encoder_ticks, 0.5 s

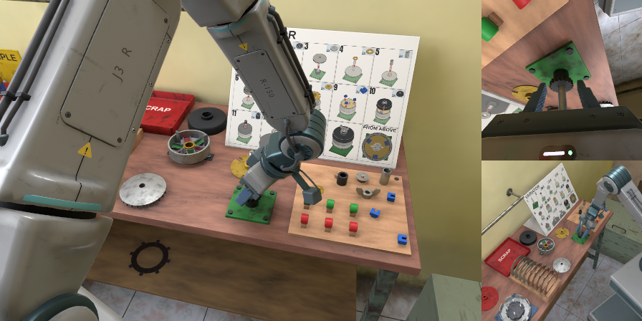R joints -17 48 -24 113 75 48 31, 531 87 34, 6 47 -88, -99 12 0, 55. Torso joints 499. Camera 72 -212 578, 63 44 -64, 56 -83 -2
1855,2597,1775,3339,2902,2594,2406,55,499

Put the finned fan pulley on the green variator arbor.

1845,2550,1746,3345,2842,2615,2452,55,500
